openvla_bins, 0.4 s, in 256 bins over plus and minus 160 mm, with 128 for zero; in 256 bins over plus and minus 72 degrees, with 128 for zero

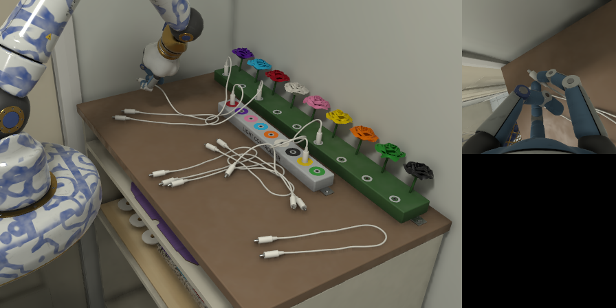R -210 -183 1462, -46 38 81, 73 67 10, 16, tips 0 28 101, 10 -1 143, -10 0 143. Base. Camera 1585, 4 -83 -55

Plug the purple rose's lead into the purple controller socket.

183 123 98 140 139 68 24 128 128 128 128 128 128 128 128 128 128 128 128
